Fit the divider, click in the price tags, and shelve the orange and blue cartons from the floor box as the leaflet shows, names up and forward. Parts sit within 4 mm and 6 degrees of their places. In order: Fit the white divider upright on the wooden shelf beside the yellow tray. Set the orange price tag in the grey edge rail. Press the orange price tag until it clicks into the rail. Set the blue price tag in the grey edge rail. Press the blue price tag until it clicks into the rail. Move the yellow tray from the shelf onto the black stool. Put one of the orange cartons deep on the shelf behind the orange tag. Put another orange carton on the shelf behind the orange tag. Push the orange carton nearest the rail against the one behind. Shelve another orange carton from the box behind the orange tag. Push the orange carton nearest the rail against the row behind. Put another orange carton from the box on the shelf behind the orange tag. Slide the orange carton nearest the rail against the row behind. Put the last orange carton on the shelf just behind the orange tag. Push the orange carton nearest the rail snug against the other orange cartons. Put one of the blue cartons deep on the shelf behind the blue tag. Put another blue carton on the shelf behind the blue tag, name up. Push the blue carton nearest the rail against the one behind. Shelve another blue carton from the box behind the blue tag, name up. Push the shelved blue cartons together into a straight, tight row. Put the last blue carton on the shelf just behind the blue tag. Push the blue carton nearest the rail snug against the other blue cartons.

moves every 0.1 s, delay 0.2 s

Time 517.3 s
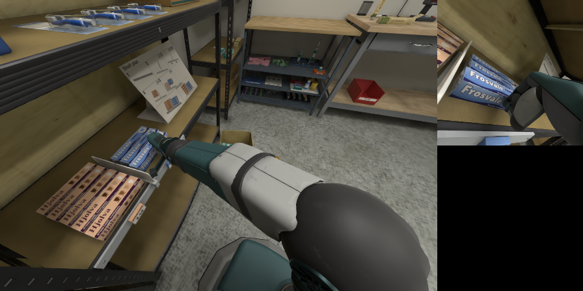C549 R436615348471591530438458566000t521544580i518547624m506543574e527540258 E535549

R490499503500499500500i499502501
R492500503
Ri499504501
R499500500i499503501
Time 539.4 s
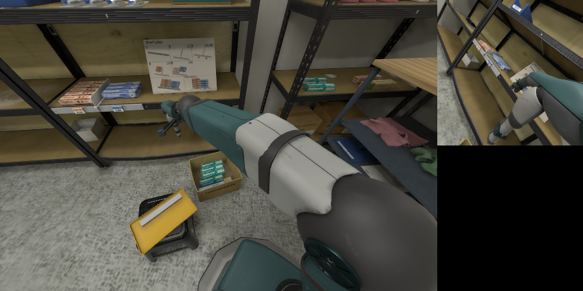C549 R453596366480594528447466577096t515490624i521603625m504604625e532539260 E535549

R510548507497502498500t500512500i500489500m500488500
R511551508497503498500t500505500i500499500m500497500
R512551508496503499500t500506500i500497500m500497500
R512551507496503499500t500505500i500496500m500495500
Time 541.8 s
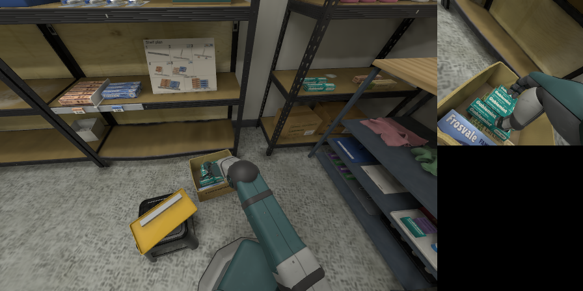C549 R482727383496600499466500594058t515511624i522583625m504583625e519603308 E535549

R502506501
hold
hold
hold
R513505502500505502500
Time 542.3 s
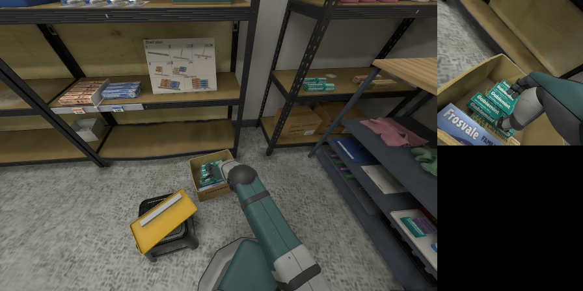C549 R483730384496600499466500594058t515511624i522583625m504583625e519607309 E535549

R527512503500510505500
R537517504501514506500
R542519505501515507500
R544520506501516507500
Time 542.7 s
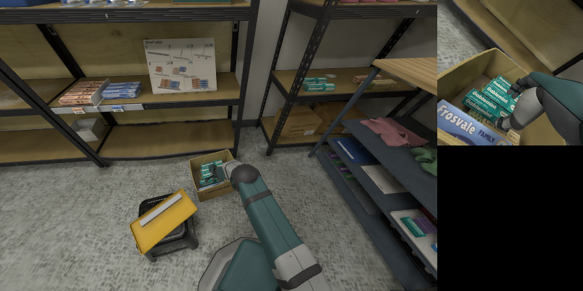C549 R493734385490600500478498598058t515511624i522583625m504583625e524609311 E535549

R544520506501516507500
R541520505502514507500
R536520504502512506500
R524522503501508504500
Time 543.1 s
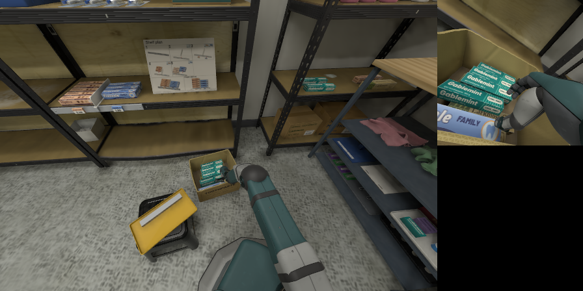C549 R510743387480598505502495600058t515511624i522583625m504583625e533616314 E535549

R511523502
R500520499
R494514498500499500500
R488507498500498500500
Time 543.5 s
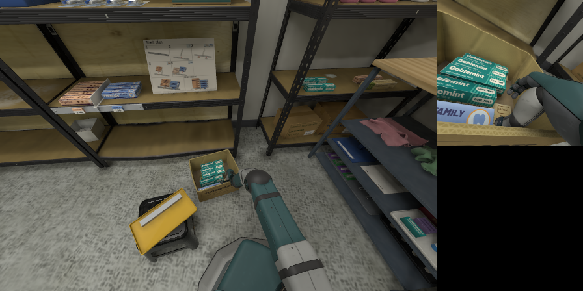C549 R515752388477597507509495599058t515511624i522583625m504583625e536625314 E535549

R485502498500497500500
R484500498500497500500
R484500498500497500500
R488498501t508498501
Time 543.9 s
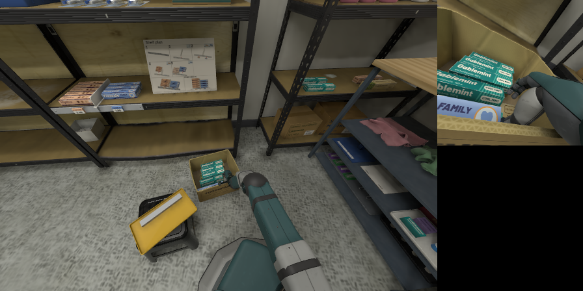C549 R510753387477597506505495600056t508512624i522583625m504583625e533628313 E535549

R494496506t509498501
R496496512t510498501
R496497516501500500500t511498501
R495499518t512497500
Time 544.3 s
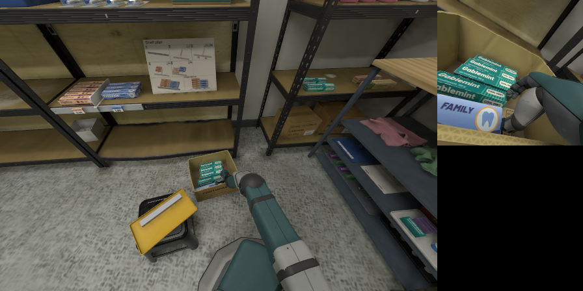C549 R505752390477597506503495600057t510512624i522583625m504583625e531628313 E535549

R494500518500500500500t511497500
R493502518t511497500
R493503518500500500500t511497500
R493503517
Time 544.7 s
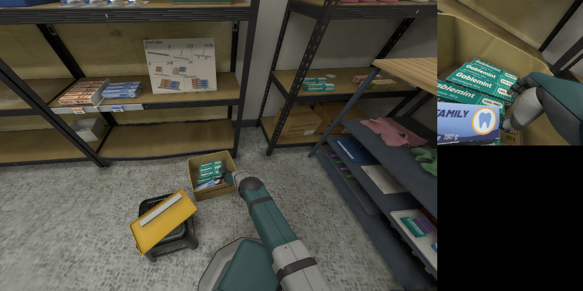C549 R502752397477597506502495600057t514511624i522583625m504583625e531635311 E535549

R494503516t510497500
R501503512
R510502507501502500500
R514501505t504498500
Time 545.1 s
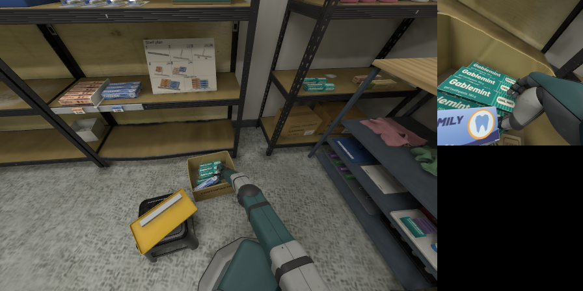C549 R499753403477597505502495600058t519510624i522583625m504583625e531645308 E535549

R514498504500502500500t497500500
R510487503500502500500t493501500
R505475501t493502500
R497472497500496497500
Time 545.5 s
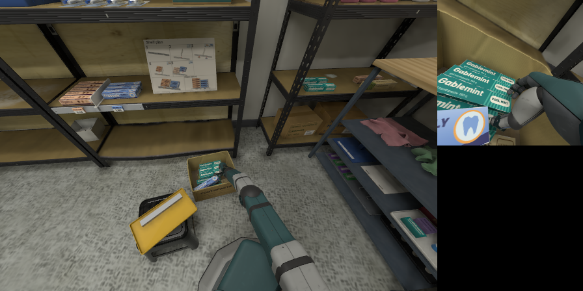C549 R504750404477597506504494600059t519509624i522583625m504583625e533642310 E535549

R489478492500491494500t497501500
R482486488501488493500
R478492486501486492500
R476495486501485491500
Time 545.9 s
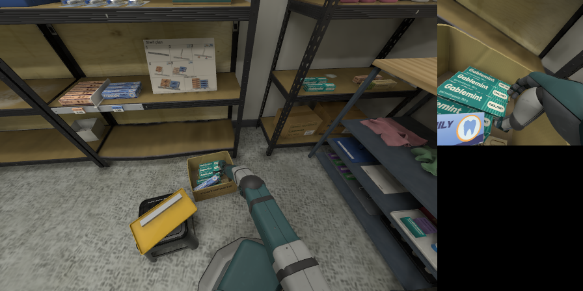C549 R500742402484599505493494600058t515510624i522583625m504583625e530628312 E535549

R477496485501485491500
R477496485501485491500
R477496485501485491500
R477496485502485492500
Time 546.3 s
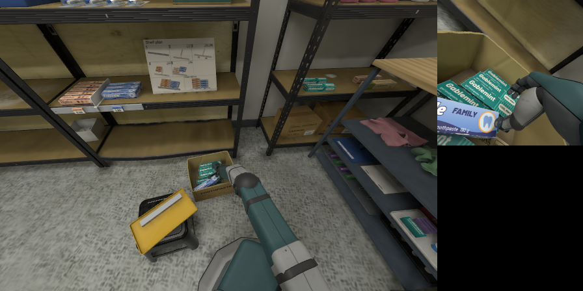C549 R490740395498600505468495594058t515510624i522583625m504583625e525623311 E535549

R477495485502485492500
R478496485502485492500
R478495485502485492500
R480496486502486492500
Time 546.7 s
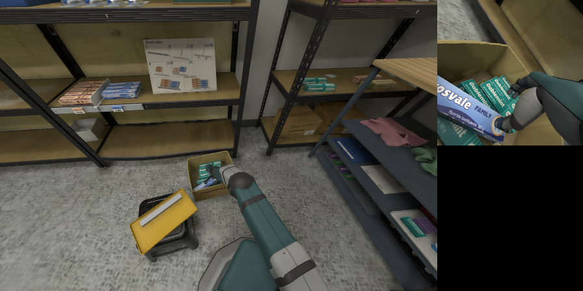C549 R481738388508599509447497585058t515510624i522583625m504583625e519620309 E535549

R482497488501488494500
R489498493500494497500
R496499498500498499500
hold
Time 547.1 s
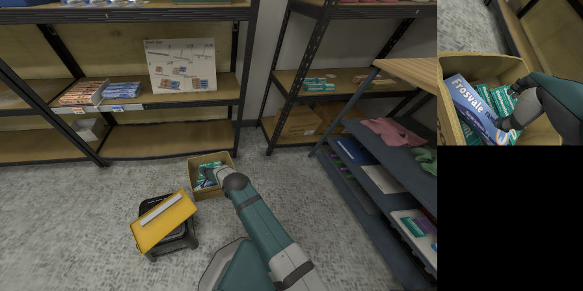C549 R476737385514598512436500577058t515510624i522583625m504583625e515617307 E535549

R500500500
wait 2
R514498503500502500500
R528495507500504499500
R539493509500506499500
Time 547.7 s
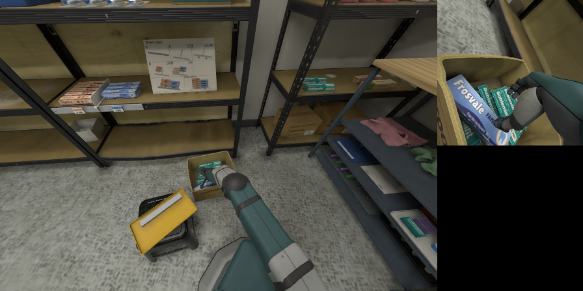C549 R478737385515598512436500577058t515510624i522583625m504583625e516617308 E535549

R546492510499507499500
R550491512499508499500
R550492512500508499500
R550492512500508499500
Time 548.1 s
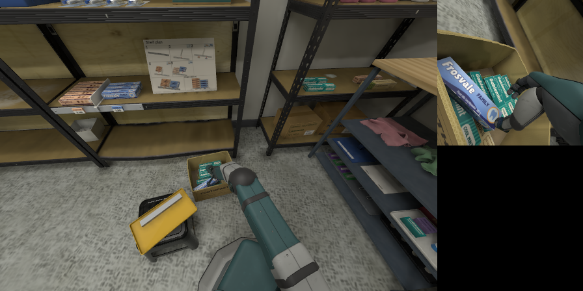C549 R496734389517598510444502583058t515510624i522583625m504583625e524611311 E535549

R549492512499507499500
R544493511499506499500
R537499508499505499500
R522510505500503499500
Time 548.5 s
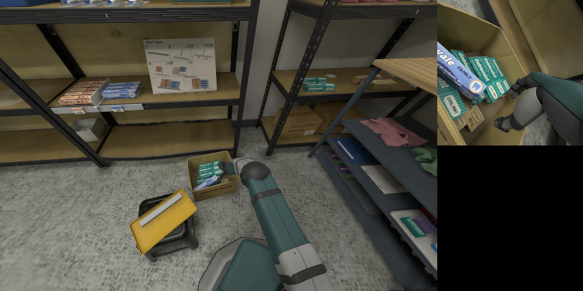C549 R514731394519598507453502588058t515510624i522583625m504583625e534608314 E535549

R509520502
R503525501
R503523500500501500500
R507516500
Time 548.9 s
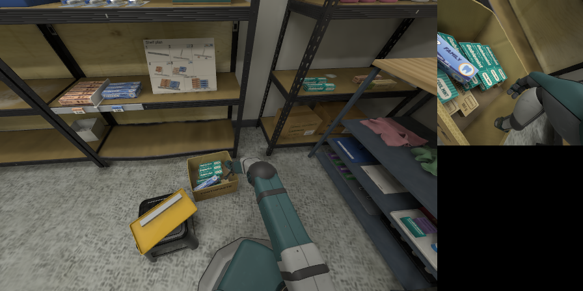C549 R522736395520598506456503590058t515510624i522583625m504583625e537614315 E535549

R511508501500502500500
R514502502501503500500
R515501500500503500500
R515500500500502500500
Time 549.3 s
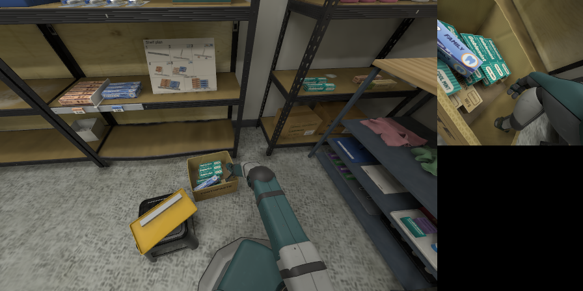C549 R526742396520598506459503591058t516511624i522583625m504583625e539619315 E535549

R514500500500502500500
R507496499500501500500t493496500
R496489497500499500500t493495500m498498500
R494475498
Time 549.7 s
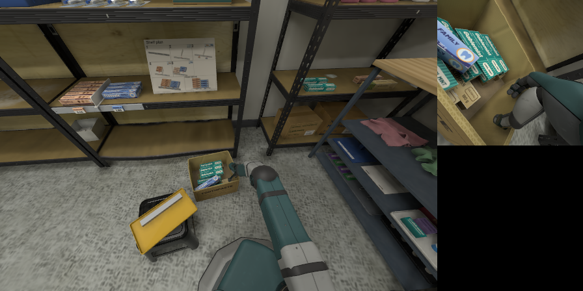C549 R530741395520598505461503592056t518513624i522583625m505585625e541617315 E535549

R494463499500498500500t496497500
R487460499500498500500t499499500
R477465498500496500500t501501500m501500500
R464476497500495501500t502501500
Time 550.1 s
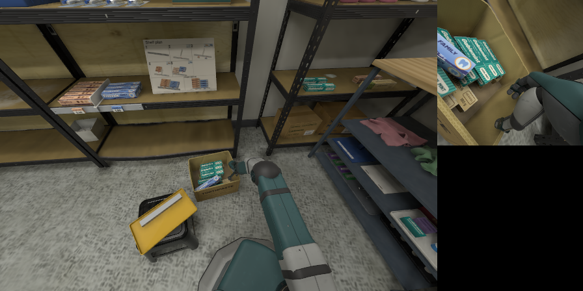C549 R526728395520598506459502591059t512509624i522583625m503583625e539605314 E535549

R453486496500493501500t502501500
R448491495500493501500
R449491496501493501500t501501500
R455492496501494501500
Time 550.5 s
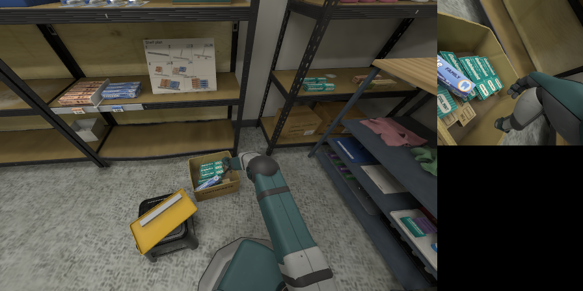C549 R511721393518598508452502587059t514509624i522583625m504583625e531599312 E535549

R465494497500496501500
R479496498500498501500
hold
hold
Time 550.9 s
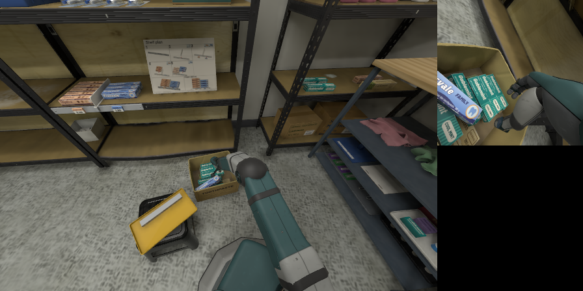C549 R494718392516598510445500583058t515510624i522583625m504583625e524599310 E535549

hold
hold
R494511493501499501500t500503500i499498500m500499500
R488524486502499502500t501507500i499495500m500497500
R485532481502499503500t500501500i500499500m500499500
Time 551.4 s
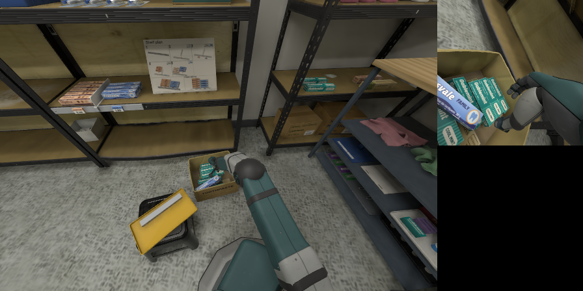C549 R493718392516598510445500583058t515510624i522583625m504583625e523600309 E535549

R483533479502499503500
R482535478501498503500
R482535478501498503500
R484532481502498503500
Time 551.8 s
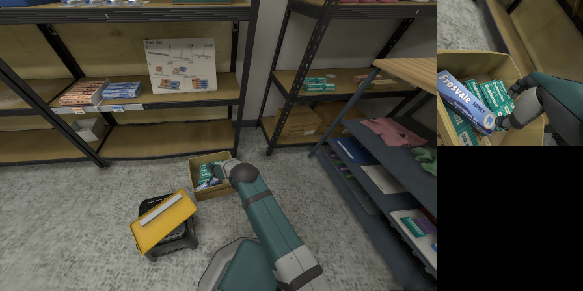C549 R485733383511598513443495582054t515512624i521582625m504582625e519609309 E535549

R487529484
R492524490501499502500
R496519495
R499518498
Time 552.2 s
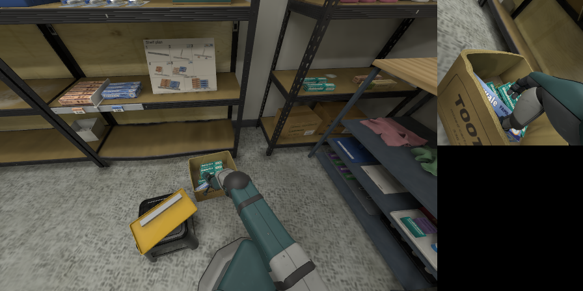C549 R480746376508598516441492581055t515512624i521582625m504582625e515620307 E535549

R500517499
R501511499500500500500t501498500
hold
hold
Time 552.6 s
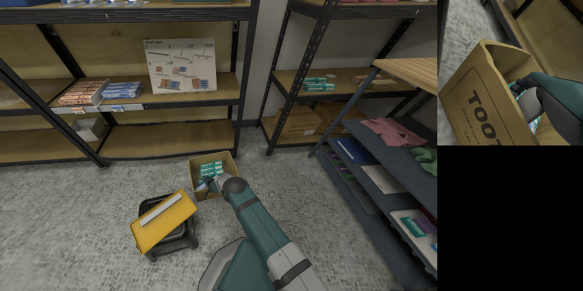C549 R479752376507599515441492581054t514512624i521582625m504582625e515626307 E535549

Rt501504500i500495500m500495500
hold
Rt501505500i500495500m500495500
Rt500504500i500495500m500495500
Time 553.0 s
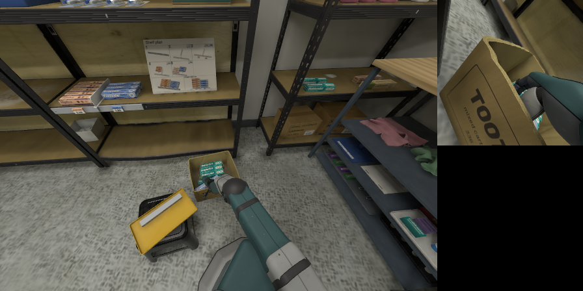C549 R479752376507599515441492580048t515515625i521578625m504578625e515626307 E535549

Rt500504500i500495500m500495500
Rt500500499i500499500m499500500
Rt500505499i500497499m500499499
Rt500511498i500494499m500498499
R500500500t501513498i499492499m500496499
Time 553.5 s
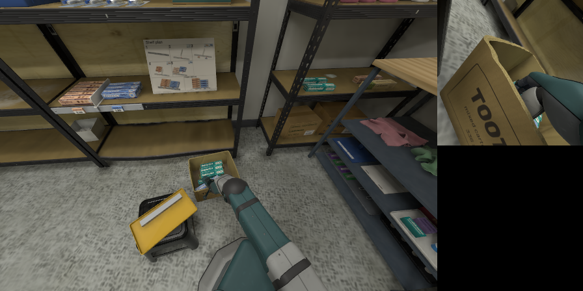C549 R480752376507599515441492581043t515517624i521575625m504576625e515626307 E535549

hold
Rt501513498i499491498m500495499
hold
hold
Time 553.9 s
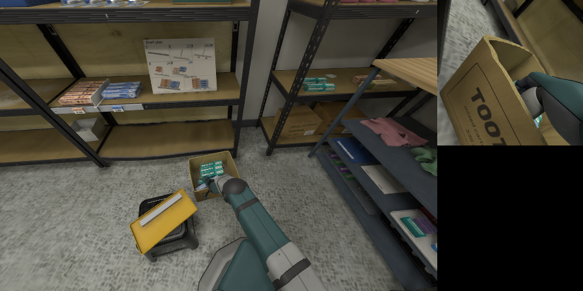C549 R480753376507599515441492581041t515519624i521575625m504575625e515626307 E535549

R502489501i500492499
R503478502500501500500
R503465504
R503457505500501500500
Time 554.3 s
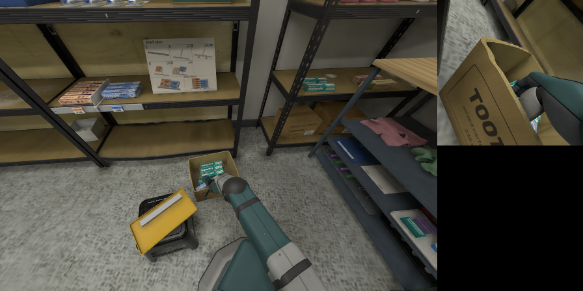C549 R480748376507599515442492581041t515519624i521574625m504575625e515622307 E535549

R502450504
R500447502
R496445500
R492445498500499500500
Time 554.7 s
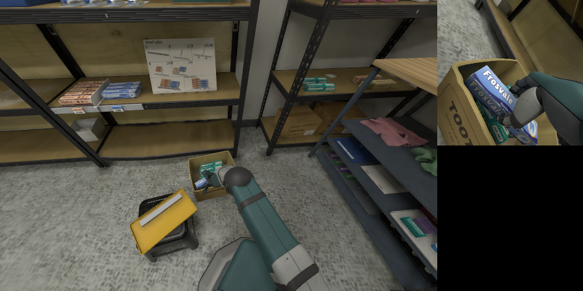C549 R481726378507599515442491581041t515519624i521574625m504575625e516603307 E535549

R486447496499497499500
R481449494499496499500
R478450492499496500500
R477451492499496500500t500513498
